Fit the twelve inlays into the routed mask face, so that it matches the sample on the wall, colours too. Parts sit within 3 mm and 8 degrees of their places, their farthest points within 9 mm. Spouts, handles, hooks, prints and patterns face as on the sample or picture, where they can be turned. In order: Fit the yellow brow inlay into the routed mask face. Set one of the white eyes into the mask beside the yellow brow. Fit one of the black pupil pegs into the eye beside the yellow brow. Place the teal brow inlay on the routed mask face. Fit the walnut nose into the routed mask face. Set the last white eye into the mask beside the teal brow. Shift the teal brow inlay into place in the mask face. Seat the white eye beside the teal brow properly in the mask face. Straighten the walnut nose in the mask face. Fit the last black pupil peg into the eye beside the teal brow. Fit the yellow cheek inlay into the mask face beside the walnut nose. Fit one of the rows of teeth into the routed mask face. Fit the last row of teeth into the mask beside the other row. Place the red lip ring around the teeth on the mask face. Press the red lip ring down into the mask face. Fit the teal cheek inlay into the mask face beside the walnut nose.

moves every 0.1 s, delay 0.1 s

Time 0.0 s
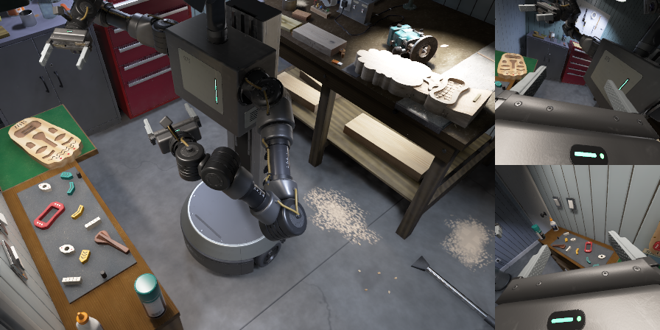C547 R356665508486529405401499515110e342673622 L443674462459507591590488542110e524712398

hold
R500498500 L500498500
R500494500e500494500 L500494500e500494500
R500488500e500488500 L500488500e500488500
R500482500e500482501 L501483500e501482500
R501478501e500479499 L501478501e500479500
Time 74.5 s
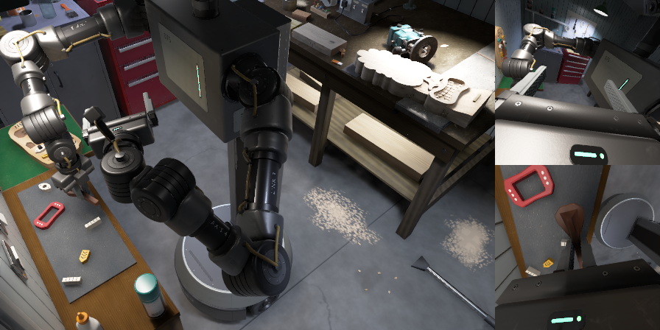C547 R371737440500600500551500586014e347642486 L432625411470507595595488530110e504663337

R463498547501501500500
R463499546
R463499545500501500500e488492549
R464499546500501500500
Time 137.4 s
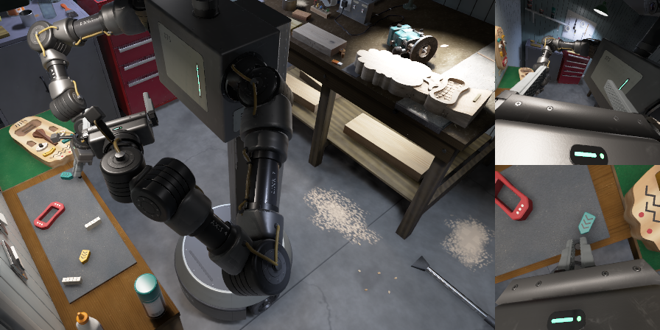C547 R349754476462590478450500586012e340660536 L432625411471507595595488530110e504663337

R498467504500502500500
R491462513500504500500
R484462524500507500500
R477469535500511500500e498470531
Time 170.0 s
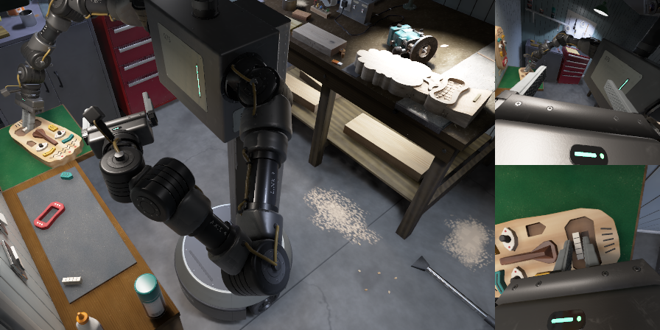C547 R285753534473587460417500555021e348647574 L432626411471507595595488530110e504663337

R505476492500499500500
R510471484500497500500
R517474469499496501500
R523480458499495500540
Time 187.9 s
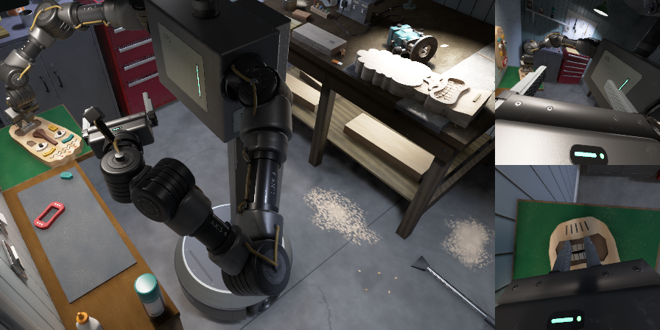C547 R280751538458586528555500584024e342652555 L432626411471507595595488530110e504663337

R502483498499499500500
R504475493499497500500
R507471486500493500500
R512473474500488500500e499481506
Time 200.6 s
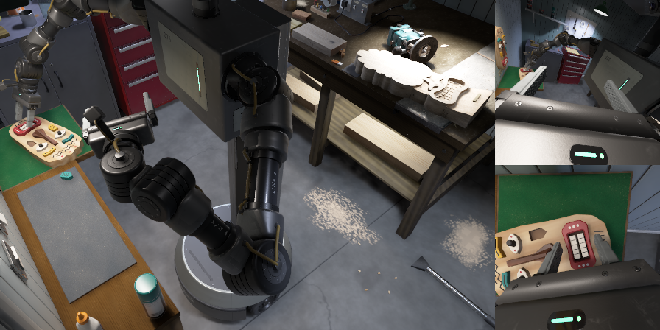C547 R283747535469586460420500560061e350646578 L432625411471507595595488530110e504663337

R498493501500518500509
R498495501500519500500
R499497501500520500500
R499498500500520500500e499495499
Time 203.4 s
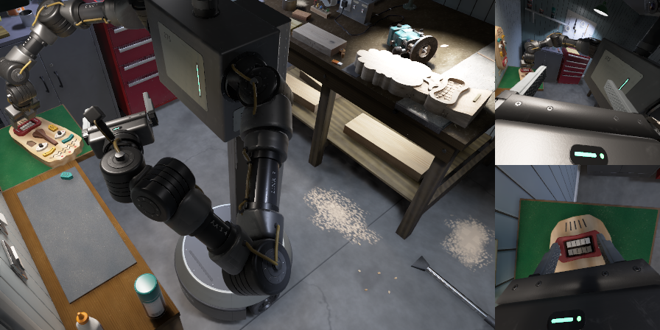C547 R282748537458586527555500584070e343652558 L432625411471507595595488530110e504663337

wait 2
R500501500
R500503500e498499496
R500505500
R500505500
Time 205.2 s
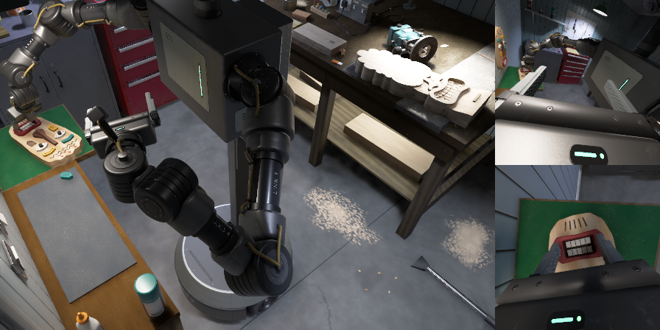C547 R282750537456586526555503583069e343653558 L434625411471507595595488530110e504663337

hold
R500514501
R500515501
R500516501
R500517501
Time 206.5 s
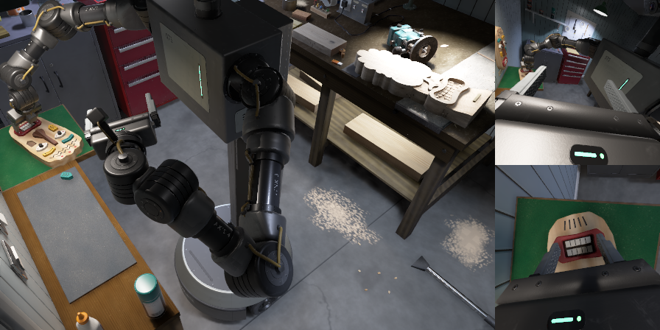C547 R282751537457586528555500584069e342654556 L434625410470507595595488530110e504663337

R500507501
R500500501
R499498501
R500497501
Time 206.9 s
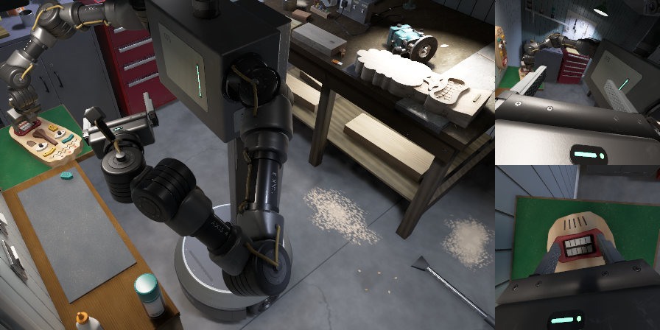C547 R282751537458586528555500584070e342653556 L432626411470507595595488530110e504663337

R502491500
R502483498500501500500
R505474494499503499500
R510469490498506498500
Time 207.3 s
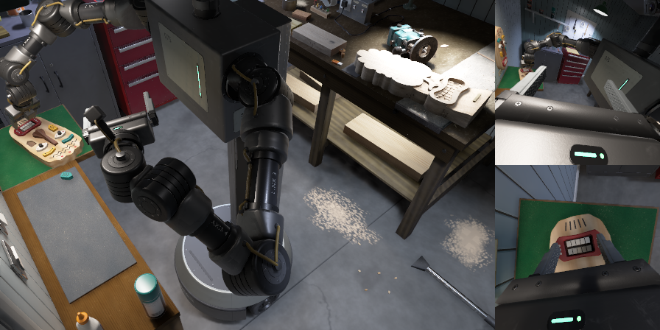C547 R283746537458587528555500583070e342651558 L433625411471507595595488530110e504663337

R520472481497511496500
R529480472496515494488e493490482
R534488464494518493500e491488474
R535494464494519493500e491487471
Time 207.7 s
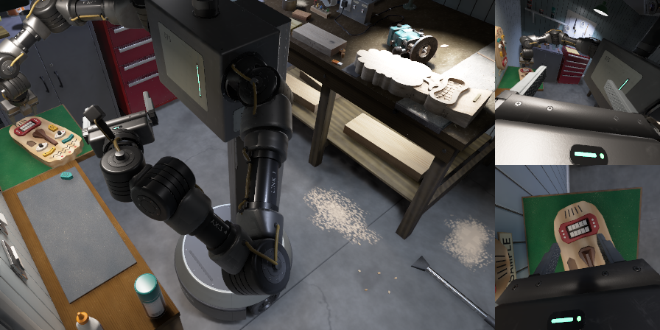C547 R291736529468590529568501574070e341646556 L432625411471507595595488530110e504663337

R535498465494519494500e492487471
R535501466494519494500e494488474
R535502465493519494500e495489475
R535502464492519495500e496490478
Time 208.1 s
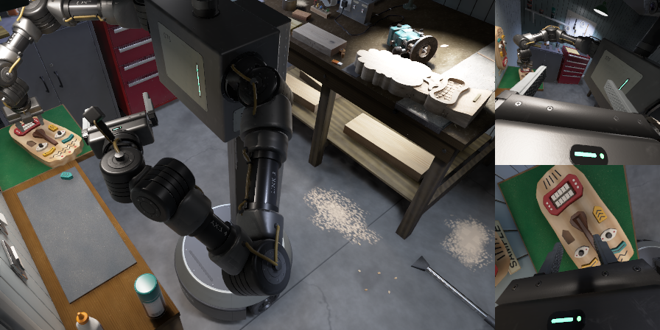C547 R305735514482595527584501553058e338641545 L432625411471507595595488530110e504663337

R532502465492517496500e497490482
R530503468493516497500e498495485
R528504470493516497500e499499488
R528504470493516497500
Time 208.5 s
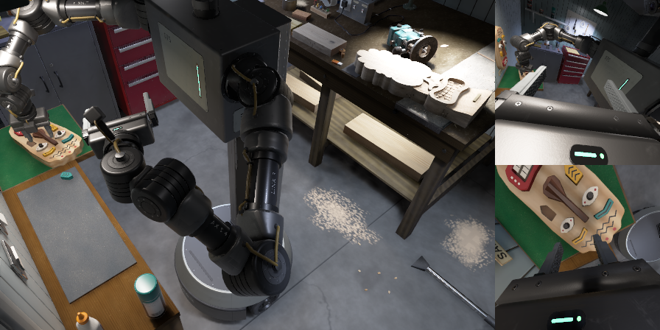C547 R318736501493598520595501532058e336638537 L432626411471507595595488530110e504663337

R528505470492516498500
R528506470493515498500
R528508469492515499500
R528510468492516499500
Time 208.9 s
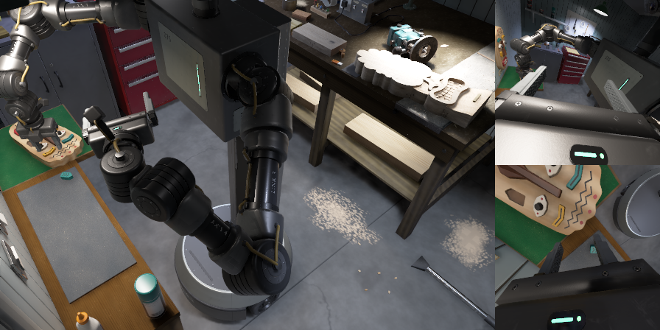C547 R329738489499599511599500511058e336640534 L432625411471507595595488530110e504663337

R525513472493514500500
R520515477494512500500
R514516483496508500500
R509515490497505500500
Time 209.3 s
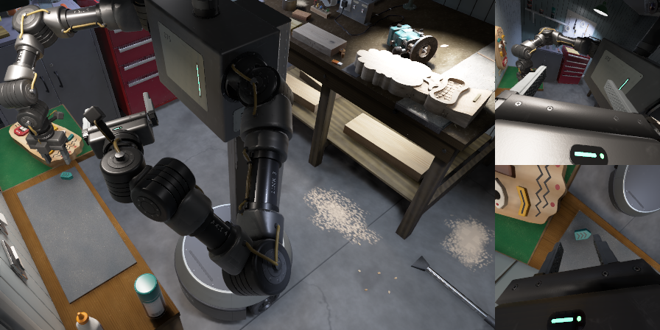C547 R338744478500600502600500492058e337646531 L432625411471507595595488530110e504663337

R505511495498503500500
R502508498
hold
R500502499
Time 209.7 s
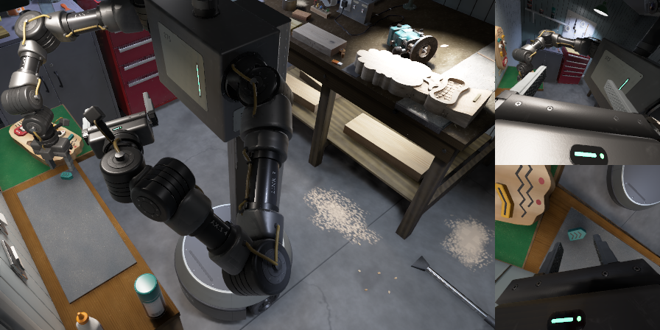C547 R340748476500600500599500488058e338650529 L432625411471507595595488530110e504663337

hold
hold
hold
R500505501
R500510501
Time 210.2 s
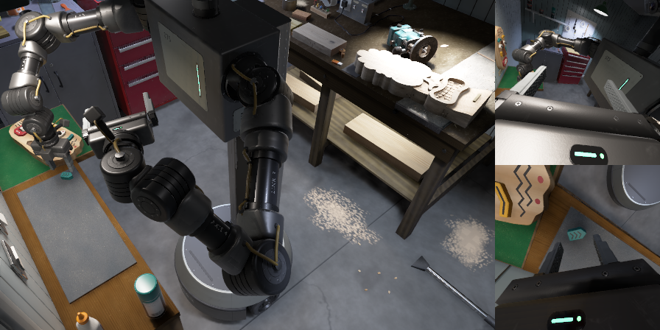C547 R340748476500600500599500488058e338650529 L432625411471507595595488530110e504663337

R499515501e501506496
R499516500
R499516500
R500513500
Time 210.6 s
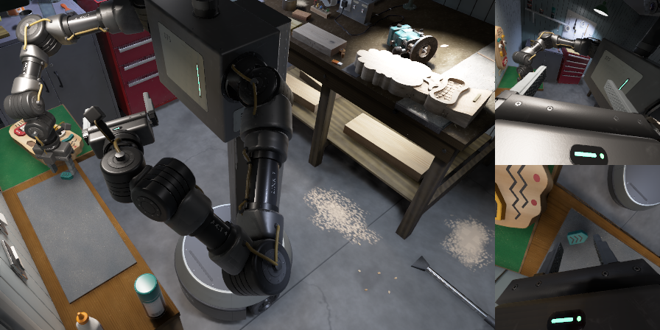C547 R340753476500600500599500488058e338652528 L432626411471507595595488530110e504663337

R500510500
R500506500
hold
R501501500
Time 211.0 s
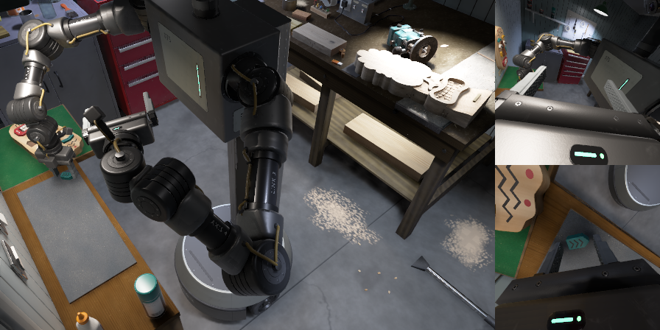C547 R339758476500600500599500488058e339655527 L432625411471507595595488530110e504663337

R501500500500500500460
R501500500500500500460
R500500500500500500460
R500500500500500500460
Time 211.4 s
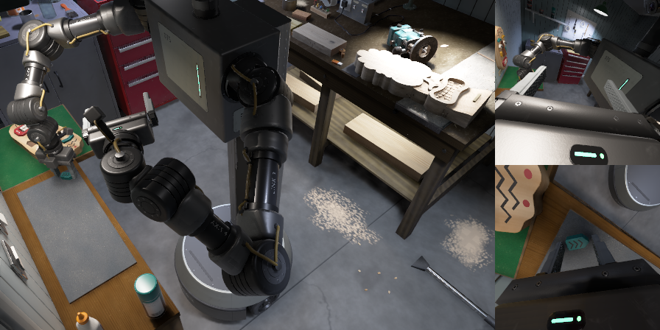C547 R340758476500600500599500488045e339655527 L432625411471507595595488530110e504663337

R500500500500500500460
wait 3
R500492501
R500483501500499500500
R498471502500497500500
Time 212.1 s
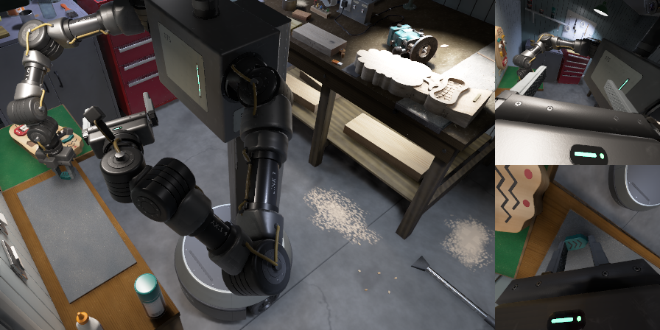C547 R340757476500600500599500488040e339655527 L432626411471507595595488530110e504663337

R496464503500493500500
R492466506500487500500
R490474509500482500500
R488483511501480500500e498483510
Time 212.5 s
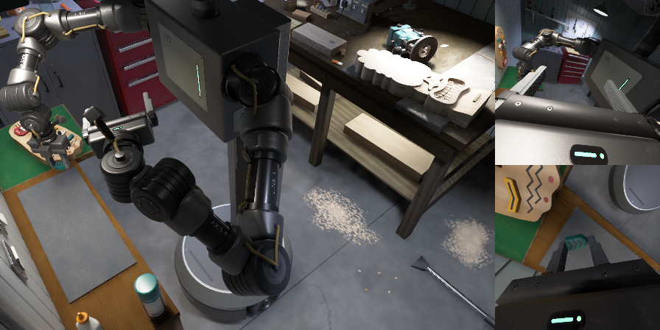C547 R338745477500600499600500498040e337647531 L432625411471507595595488530110e504663337

R488488511501480500500e498485507
R488491510500480500500
R488493510500480500500
R488494510500479500500
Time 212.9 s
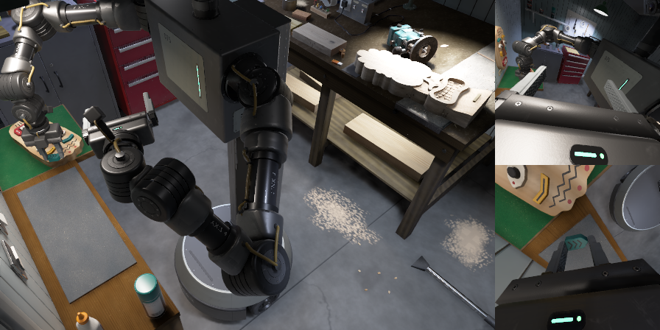C547 R333739482500600500597500525040e336641535 L432626411471507595595488530110e504664337

R488496511500480500500
R488497510500480500500
R488497510500479500500
R488498510500479500500
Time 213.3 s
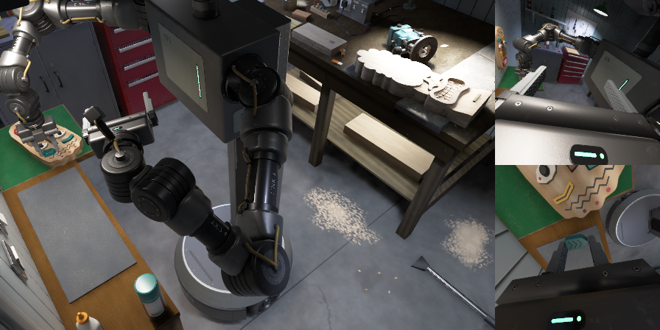C547 R329737486500600500586500552040e336639539 L432625411471507595595488530110e504664337

R488498510500480500500
R488498510500480500500e500492504
R488498511500479500500
R488498511500479500500
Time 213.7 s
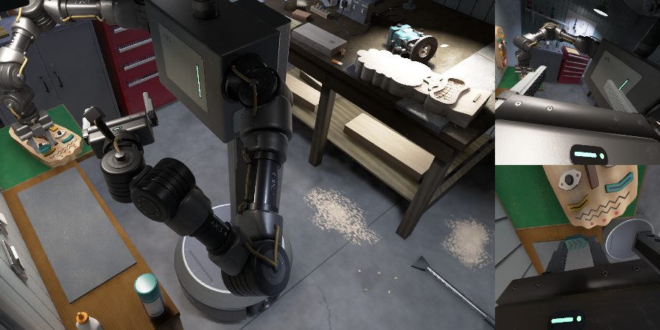C547 R324736490500600500567500574040e337637541 L432625411471507595595488530110e504664337

R489499511500480500500
R488499510500480501500
R488499510500479501500
R488499510500479500500
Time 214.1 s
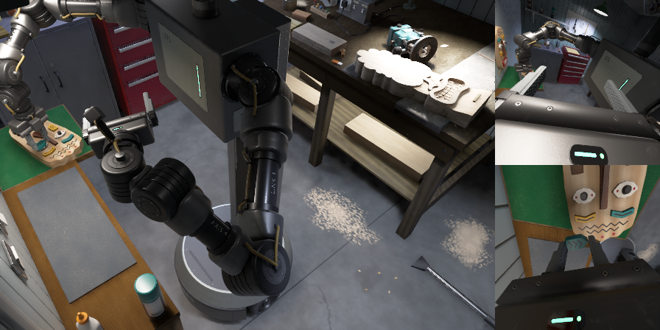C547 R319736494500600500543500590040e337635543 L432626411471507595595488530110e504663337

R489500510500479500500
R488500510500480500500
R488500510500480500500
R488500510500480500500
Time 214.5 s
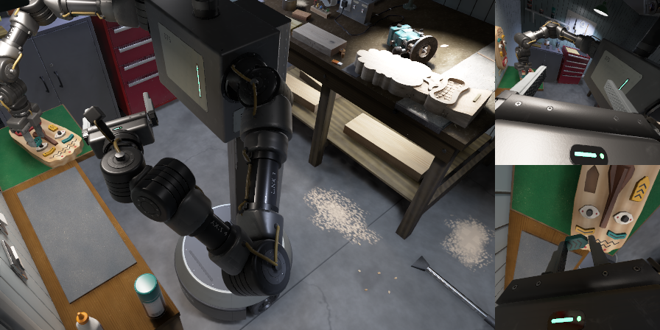C547 R314736498500600500516500599040e337634545 L432625411471507595595488530110e504663337

R488500510500479500500
R488501511500479500500
R488501511500479500500e499494499
R489502511500480500500e500497500
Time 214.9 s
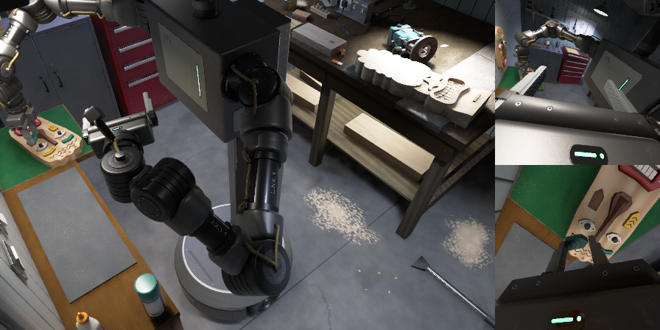C547 R309736502500600500487500599040e337633545 L432625411471507595595488530110e504663337

R488501510500480501500e499503503
R489502510500481500500e500506503
R489502509500482500500
R490503509500483500500
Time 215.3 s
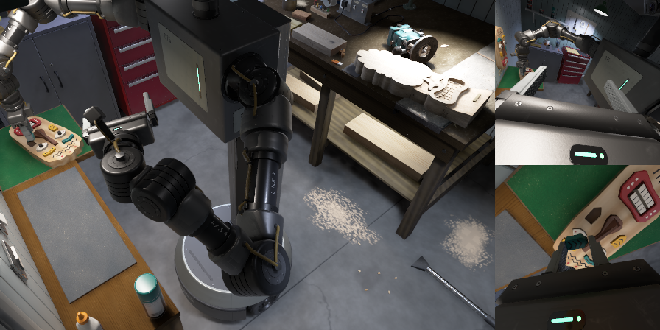C547 R304737506500600500460500592040e337633546 L432626411471507595595488530110e504663337

R491504508500482501500
R490504508500482500500e500507500
R490505509500483500500
R490508510500483500500
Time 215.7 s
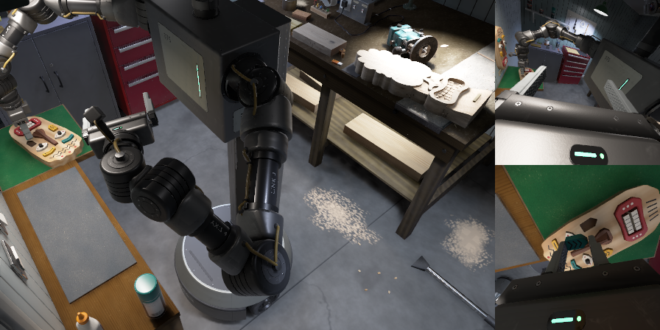C547 R300738509500600500439500579040e337634545 L432626411471507595595488530110e504663337

R490511509500482501500
R491516508500484500500e499514494
R493519506500488500500e499517493
R495520504500492500500
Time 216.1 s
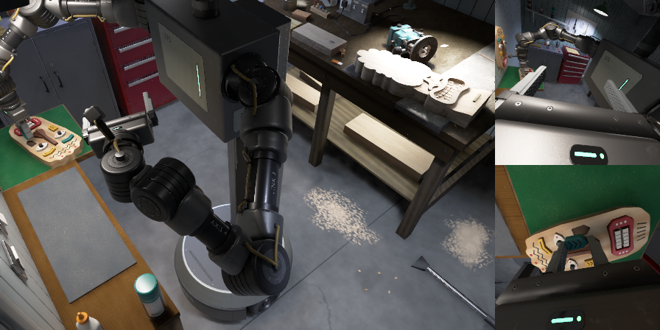C547 R296742513500600500422500562040e337638544 L432625411471507595595488530110e504663337

R497518502500495501500
R498513501500497501500
R500508501
R500503500
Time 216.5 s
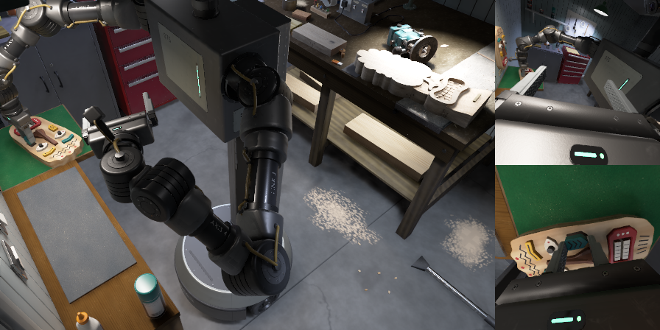C547 R295750514500600500417500555040e337643542 L432626411471507595595488530110e504663337

hold
hold
R500500500
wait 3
R500501500500500499500
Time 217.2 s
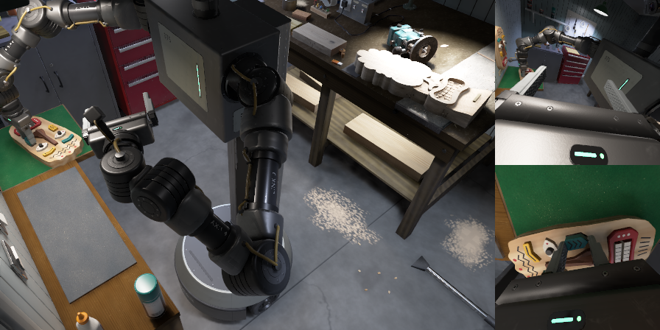C547 R295751514500600500417500555040e337644541 L432625411471507595595488530110e504663337

R500502500
R500504500
R500504500
R500504500
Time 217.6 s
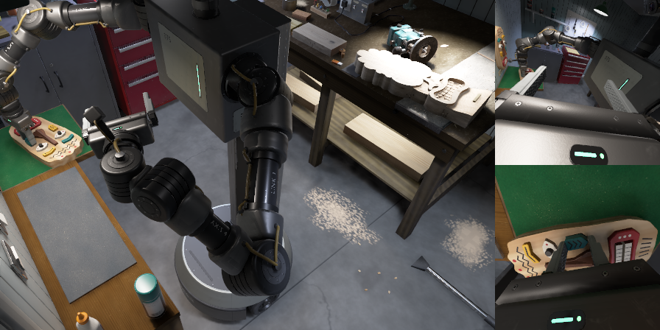C547 R295752514501600500417500555040e337645540 L432625411471507595595488530110e504663337

R501502501
R501502501
R500502501
R500503500
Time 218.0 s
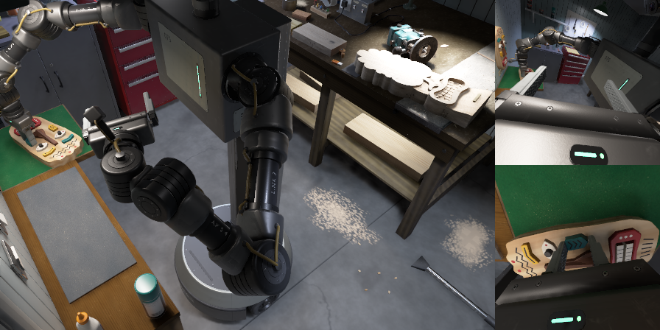C547 R295752514500600500417500555040e337645540 L432625411471507595595488530110e504663337

R500504500
R500506500
R500507500
R500507500
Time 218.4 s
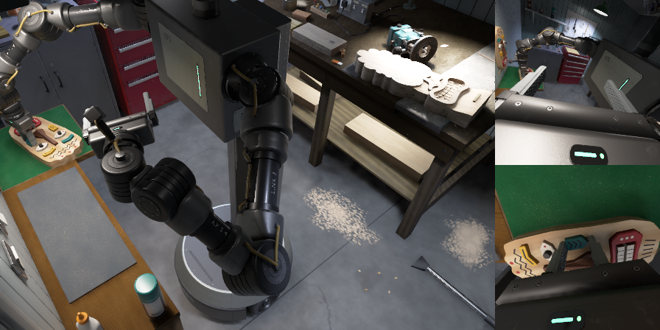C547 R295754515500600500417500555040e337646540 L432625411471507595595488530110e504663337

hold
hold
hold
R500502500500500500510
R500500500
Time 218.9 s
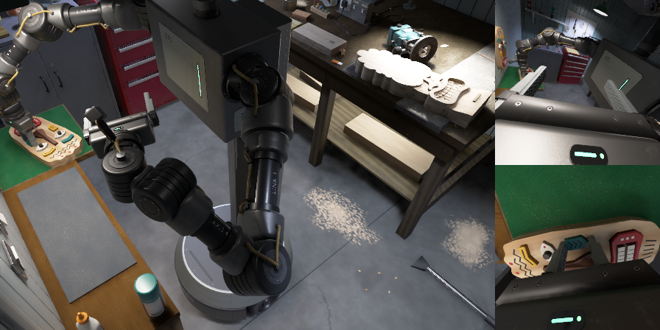C547 R295754515500600500417500555040e338647539 L433625411471507595595488530110e504663337

hold
R500498500
R501492500
R501485500
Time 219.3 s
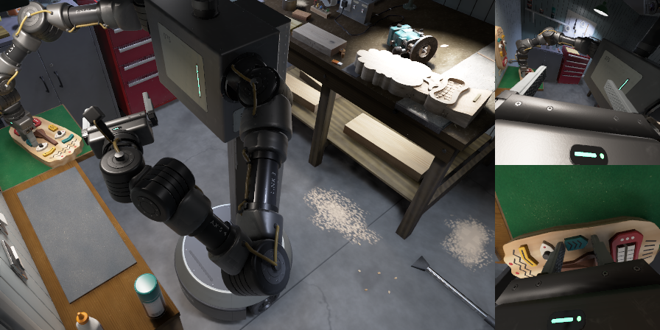C547 R295754515500600500417500555050e337646540 L432625411471507595595488530110e504663337

R501477500
R501470500499500500500
R505463500497500502500
R509460500495500503540
